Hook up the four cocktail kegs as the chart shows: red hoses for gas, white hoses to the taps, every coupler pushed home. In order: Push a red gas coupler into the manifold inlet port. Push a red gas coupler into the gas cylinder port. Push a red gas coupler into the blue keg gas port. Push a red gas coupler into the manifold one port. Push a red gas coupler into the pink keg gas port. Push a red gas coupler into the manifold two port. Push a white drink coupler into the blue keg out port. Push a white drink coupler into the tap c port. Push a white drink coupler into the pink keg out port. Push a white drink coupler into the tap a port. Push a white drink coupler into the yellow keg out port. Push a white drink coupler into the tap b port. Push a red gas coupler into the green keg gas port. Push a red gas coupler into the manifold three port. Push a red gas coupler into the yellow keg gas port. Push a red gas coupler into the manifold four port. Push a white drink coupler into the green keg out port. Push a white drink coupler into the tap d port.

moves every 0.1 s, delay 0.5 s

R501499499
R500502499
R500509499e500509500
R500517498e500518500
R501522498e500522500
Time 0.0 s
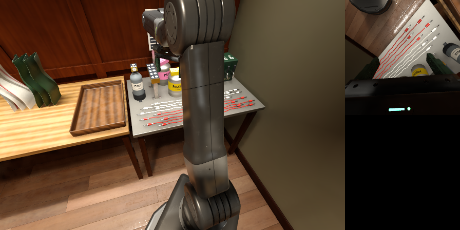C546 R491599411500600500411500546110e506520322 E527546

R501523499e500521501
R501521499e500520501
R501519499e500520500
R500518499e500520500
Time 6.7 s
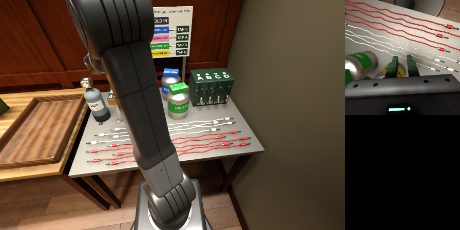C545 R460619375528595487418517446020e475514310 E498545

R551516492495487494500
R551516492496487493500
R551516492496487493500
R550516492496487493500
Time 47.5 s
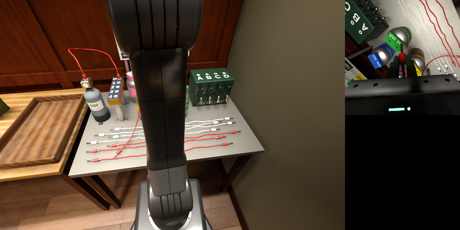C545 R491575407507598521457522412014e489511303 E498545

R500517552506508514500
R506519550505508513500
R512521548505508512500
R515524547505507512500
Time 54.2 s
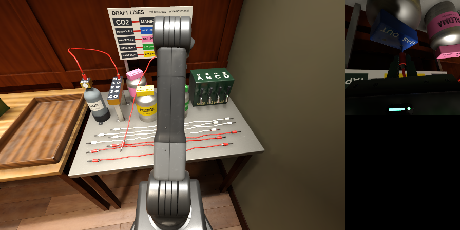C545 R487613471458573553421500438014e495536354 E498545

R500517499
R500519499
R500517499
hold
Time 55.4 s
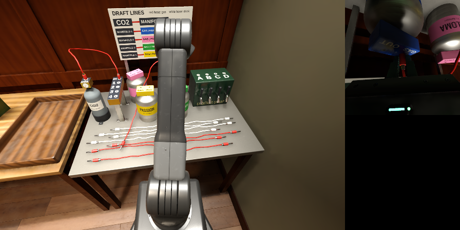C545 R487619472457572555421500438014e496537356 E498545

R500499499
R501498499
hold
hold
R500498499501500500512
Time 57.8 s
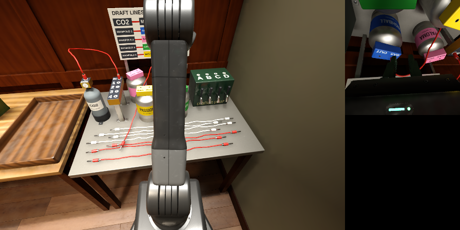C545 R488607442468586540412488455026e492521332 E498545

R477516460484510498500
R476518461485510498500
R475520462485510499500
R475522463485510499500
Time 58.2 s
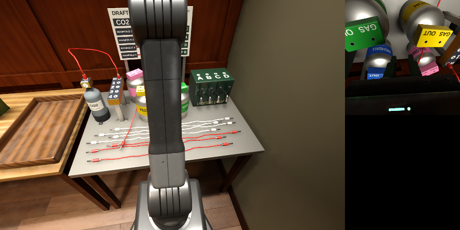C545 R478613424474594524406481472026e487518325 E498545

R475524465485509499500
R475525465485509499500
R476525465485510499500
R476525465485510499500
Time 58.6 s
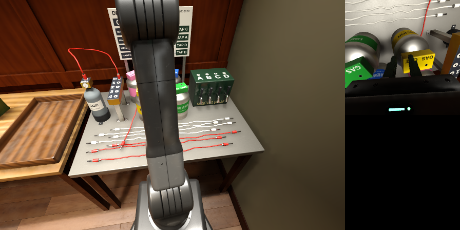C545 R468620406479598505402480492026e483517323 E498545

R476526467485510499500
R475527469485510499500
R473529472485510499500
R471530475485510499500
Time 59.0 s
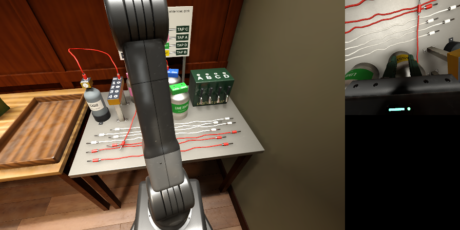C545 R456631391481597485402482511026e477519326 E498545

R471532480485510500500
R471533484486509500500
R477533486490506500500
R484529487495503500500
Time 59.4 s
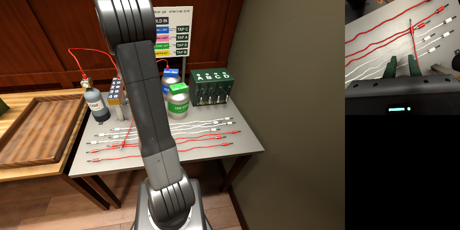C545 R445644377479592467405489530026e469524333 E498545

R492516492
R498504497
hold
hold
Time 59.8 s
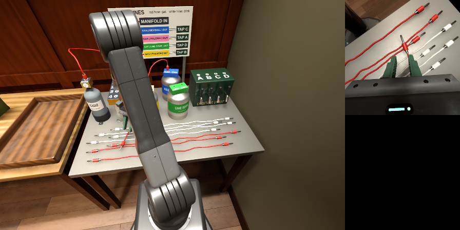C545 R434656369475584452410498544026e461532342 E498545

hold
hold
hold
hold
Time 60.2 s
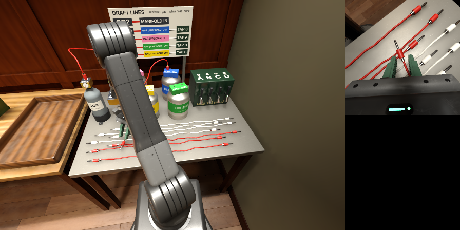C545 R429665366474582449411500546026e457538347 E498545

hold
R500506493
R500513488
R500514488
R499512492500499500500
R499510494
R500508495
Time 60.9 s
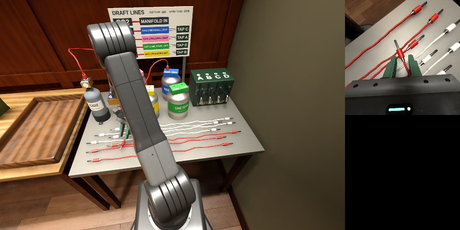C545 R429666365473582449411500546026e456538347 E498545

R500504497
hold
R501500500501500500500
R501499499501500500474
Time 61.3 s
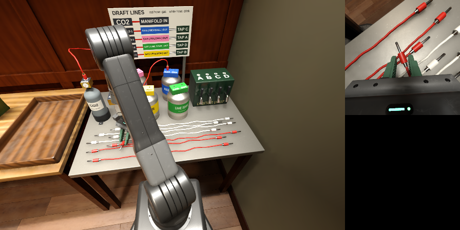C545 R429672361474582449411500545026e454541348 E498545

R501499499
hold
hold
hold
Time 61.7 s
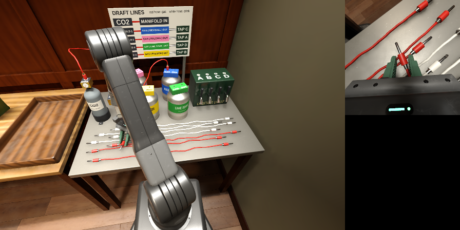C545 R428673361474582449411500545026e453541349 E498545

hold
hold
hold
R501484500
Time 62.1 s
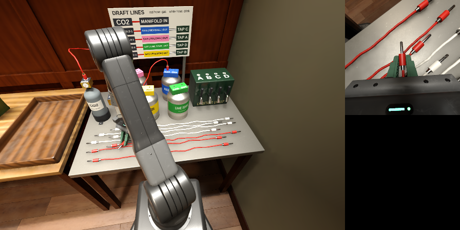C545 R429673361474582449411500545015e453541349 E498545

R502467502
R503456505502499500500
R504452508505498499500
R505449510508498498500
R506448511510497498500
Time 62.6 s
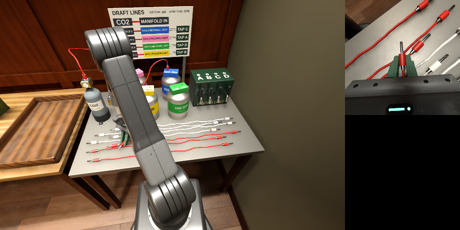C545 R429670361474582449411500545015e454539347 E498545

R506448511511497498500
R505448511511497498500
R504448511511497498500
R504448511511496498500
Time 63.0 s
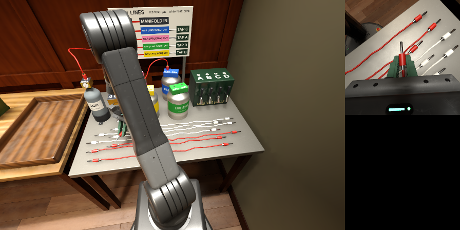C545 R430653364476585454410498544015e460530338 E498545

R504448510511496498500
R503447509512497498500
R503447509512497498500
R503447509512496498500
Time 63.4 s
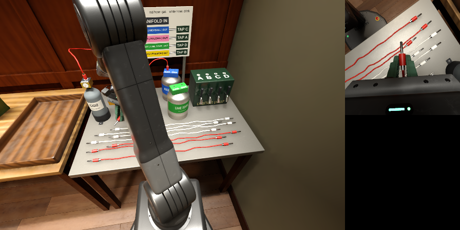C545 R432626370481593469408494538015e471517317 E498545

R503448511513496498500
R504448513513496498500
R504449516514496498500
R504452519516495497500
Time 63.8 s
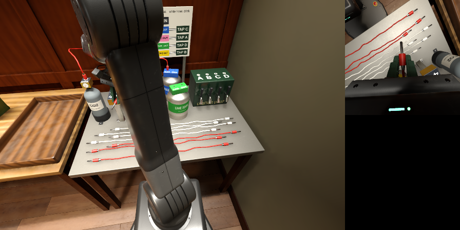C545 R433603374485598486406490532015e478512304 E498545

R504464525517495497500
R504478530518495497500
R503496536518495497500
R502512540518495497500
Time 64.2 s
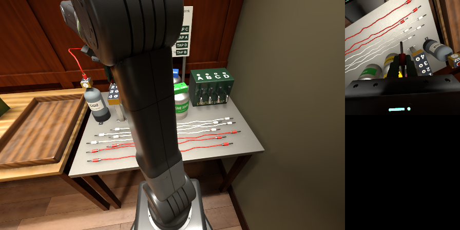C545 R435580381488599505404488523015e483510296 E498545

R501525543518495497500
R500532543518495498500
R499535543517495498500
R497536542517495498500
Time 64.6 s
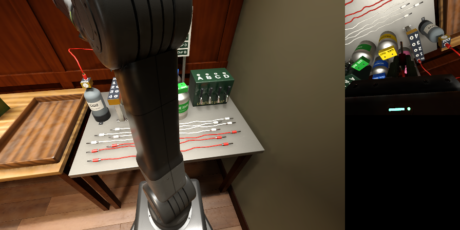C545 R436570394492595530402488512015e484510295 E498545

R492536541517496497500
R486534539517496497500
R477530535516495498500
R471526530515495498500
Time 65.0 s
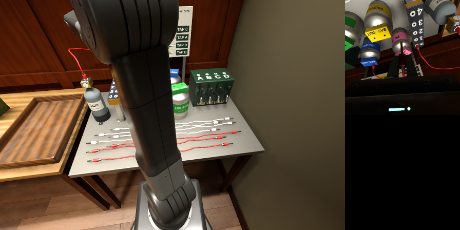C545 R436582413492585553401490502015e479511302 E498545

R470523524514496499500
R471522518512496499500
R475523512510496499500
R482524509505497500500
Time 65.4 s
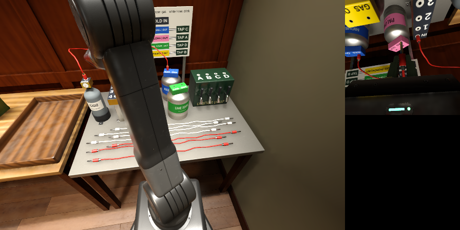C545 R429596430492570571400495493015e471516315 E498545

R490521505
R497511501
R501503499
hold
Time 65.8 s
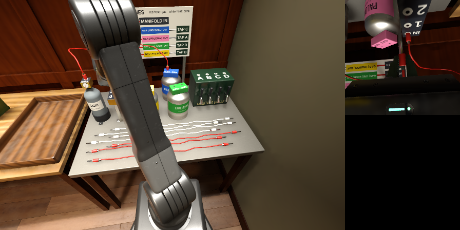C545 R417606439490556583401501488015e464523327 E498545

hold
hold
R501504499
R500509500
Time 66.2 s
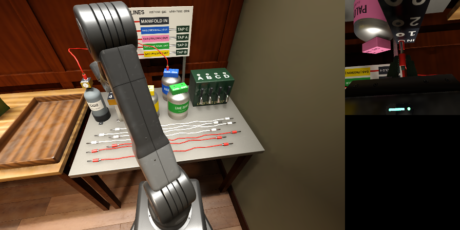C545 R414611441489555583401500486015e462526332 E498545

R500509500
R501506499
R502506499501500501500
R502507499
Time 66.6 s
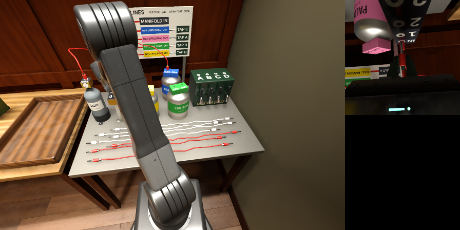C545 R414612441489555583401500486015e461526332 E498545

R501506499
hold
hold
R501506499
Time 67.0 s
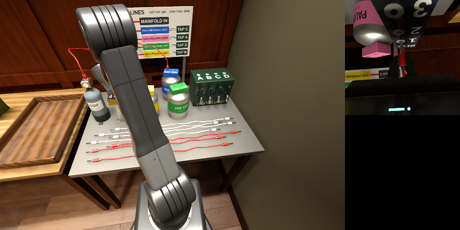C545 R414616441488554583401500486015e461528335 E498545

R501513499
R501517500
R501517500
R500519500
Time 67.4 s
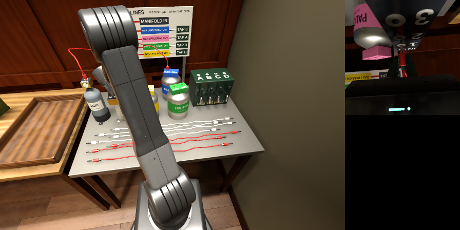C545 R414618441488554583401500486015e461528335 E498545

R500516500
R501513500
hold
hold
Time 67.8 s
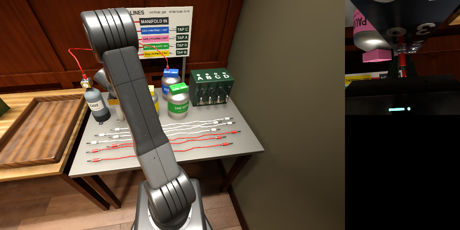C545 R414622441488553584401499486015e460530339 E498545

R501508500
R501504500
R501501499
R501499499
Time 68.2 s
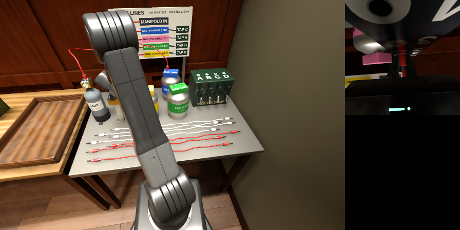C545 R413623442488552585401499486015e460531340 E498545

hold
hold
R501499499500500500511
hold
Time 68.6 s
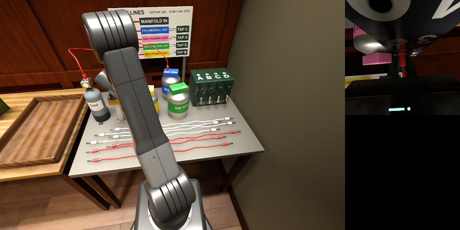C545 R414623441488553584401500486015e460530338 E498545

hold
hold
hold
hold
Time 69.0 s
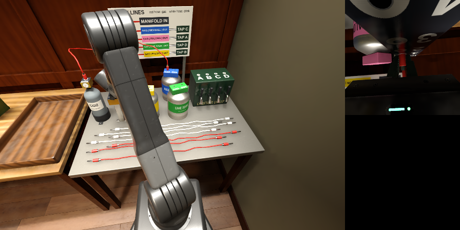C545 R414623441488554584401500486015e460530338 E498545

R502493491
R504487481
R509482469
R515481462499499499500
R521485463495496494500
R526492467492493489500
